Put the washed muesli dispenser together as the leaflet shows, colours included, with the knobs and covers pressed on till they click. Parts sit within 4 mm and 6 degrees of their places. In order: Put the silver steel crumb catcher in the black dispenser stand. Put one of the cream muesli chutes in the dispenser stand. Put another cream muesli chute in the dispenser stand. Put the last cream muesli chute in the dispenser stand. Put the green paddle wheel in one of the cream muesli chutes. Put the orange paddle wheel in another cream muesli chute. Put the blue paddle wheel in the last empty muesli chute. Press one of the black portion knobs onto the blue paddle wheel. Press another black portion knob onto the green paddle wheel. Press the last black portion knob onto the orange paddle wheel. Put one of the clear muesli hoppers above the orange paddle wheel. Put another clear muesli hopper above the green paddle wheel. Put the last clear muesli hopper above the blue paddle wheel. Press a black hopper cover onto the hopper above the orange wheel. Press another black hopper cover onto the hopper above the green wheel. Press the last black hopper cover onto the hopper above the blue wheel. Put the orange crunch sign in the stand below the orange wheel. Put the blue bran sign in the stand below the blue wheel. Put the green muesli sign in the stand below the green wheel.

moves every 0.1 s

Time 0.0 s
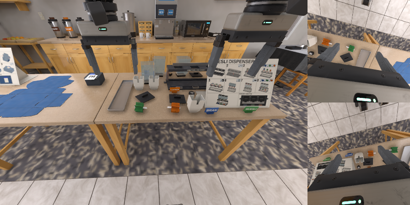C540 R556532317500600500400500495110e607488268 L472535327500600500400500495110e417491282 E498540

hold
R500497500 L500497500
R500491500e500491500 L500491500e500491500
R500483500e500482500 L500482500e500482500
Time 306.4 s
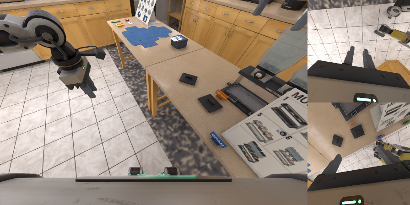C554 R584525337500600500522500403110e612494274 L442578316500600500522500402027e385517272 E500554

R502501501 B557497435
R501500500 B559496431
B558496433
L501500500 B552497439
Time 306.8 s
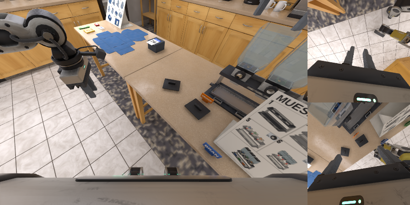C554 R585525336500600500522500403110e612494274 L442578316500600500522500402027e385517272 E500554

B543498450
B531499464
R499499498 L499499498 B517500480
B505500491
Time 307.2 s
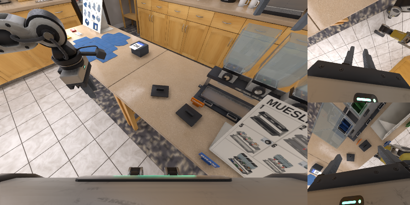C555 R585525336500600499522499403110e611494273 L442578315500600499522500402027e385517272 E500554

R498499499 B501500490
B503500478
R501501501 B506500465
B509499454
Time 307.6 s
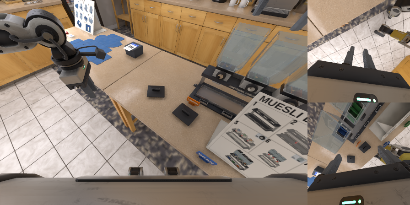C554 R584525337500600500522500403110e611494274 L442578316500600500522500402027e385517272 E500554

B512499444
R501500499 L501500500 B513499436
B514500429
B515499425
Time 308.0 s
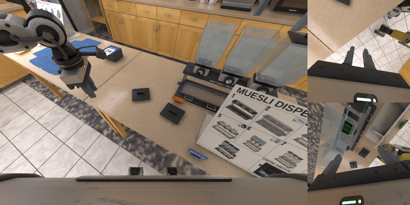C554 R585525336500600500522500403110e612494274 L442578316500600500522500402027e385517272 E500554

B515499423
R501500500 B515499422
B515499423
B514499427
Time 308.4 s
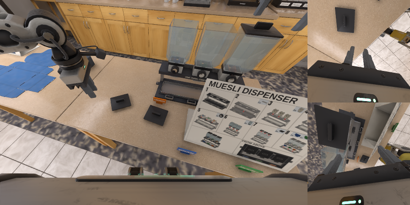C554 R585525336500600500522500403110e612494274 L442578316500600500522500402027e385517273 E500554

B513499432
B512499439
R499500500 B510500448
B508500458
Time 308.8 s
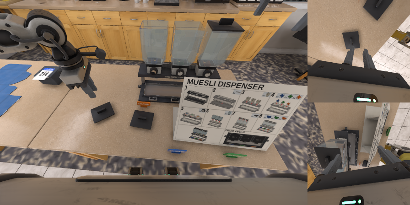C554 R585525336500600500522500403110e612494274 L442578316500600500522500402027e385517272 E500554

B506500469
R499499500 B504500481
L499500500 B501500492
R498500501 L498500499 B498500490
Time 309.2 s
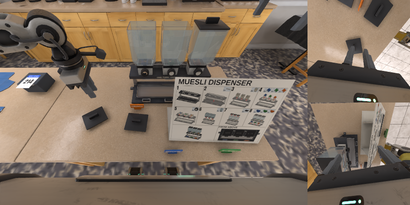C554 R584525336500600500522500403110e611494274 L442578316500600500522500402027e385517272 E500554

R499500500 B495500477
R502500499 L501499500 B491500460
B488500446
B487501436
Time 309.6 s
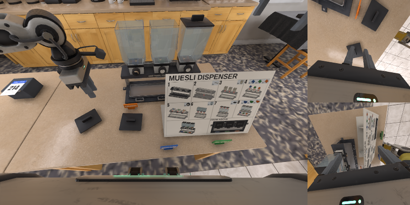C554 R585525337500600500522500403110e611494274 L442578316500600500522500402027e385517272 E500554

L501500500 B486501430
R500500500 B485501429
B486501432
B487501439
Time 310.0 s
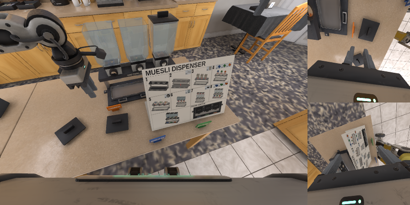C554 R585525336500600500522500403110e611494274 L442578316500600500522500402027e385517273 E500554

B490501450
B492500464
R499500501 L499500500 B496500480
hold
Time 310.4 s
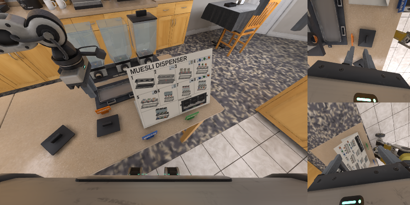C554 R585525337500600500522500403110e611494274 L442578316500600500522500402027e385517273 E500554

R498500501 L498501500
hold
L500500499
hold
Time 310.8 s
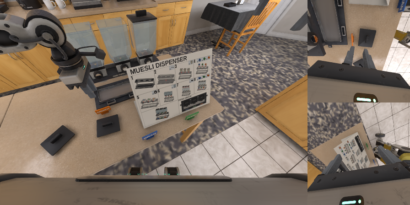C554 R584525337500600500522500403110e611494274 L442578315500600500522500402027e385517272 E500554

hold
hold
R506500500 L500505498501499497500
R514500500 L500512495502499494503
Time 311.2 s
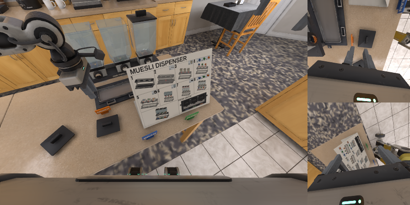C554 R586525337500600500522500403110e612494274 L442579315503600501522500403028e384518271 E500554

R525500500 L499522490503498489500
R534500500 L498529487505497485500
R538501499 L498533485505497482500
R537501499 L499534485505497481504
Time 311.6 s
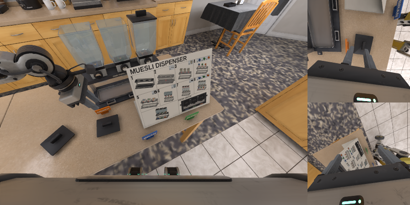C554 R600525337500600500522500403110e615496272 L442592309525596508526501404034e377525258 E500554

R528501500 L499534485505496481500
R517500500 L498533484505496482500
R507500500 L498532485505497483500
R502500500 L498530488504498485500
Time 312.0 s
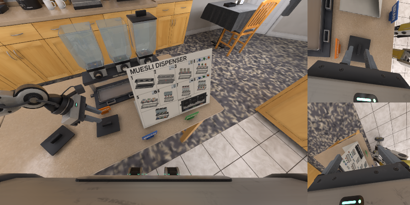C554 R607525337500600500522500403110e616498271 L441606303548586516531501405034e373530243 E500554

L499522493502498490500
L499514497501499495503
L500507499
L500503499
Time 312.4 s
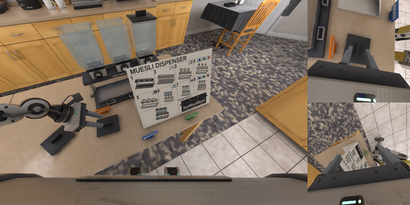C554 R607525337500600500522500403110e616498271 L441612301554582518532500405037e373531241 E500554

hold
hold
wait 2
L502508501
L504518502500499500500
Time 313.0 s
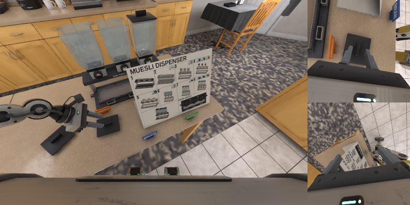C554 R607525337500600500522500403110e616498271 L441614301554582518532500405037e373531242 E500554

L505524503
L506524502
L505517501
L503509501
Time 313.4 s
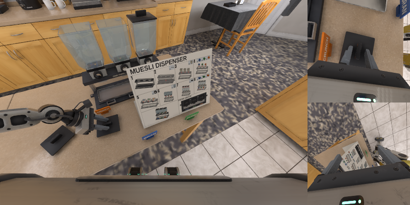C554 R607525337500600500522500403110e616498271 L444623302554582518533500406037e375534249 E500554

hold
hold
hold
L500500500500500500463
hold
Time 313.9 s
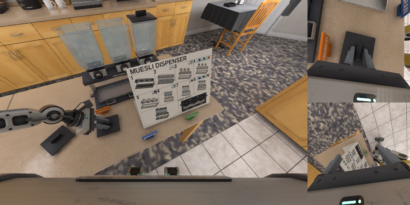C554 R607525337500600500522500403110e616498271 L444623302554582519533500406012e375535249 E500554

hold
L500501500
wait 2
L500495500
L500488501
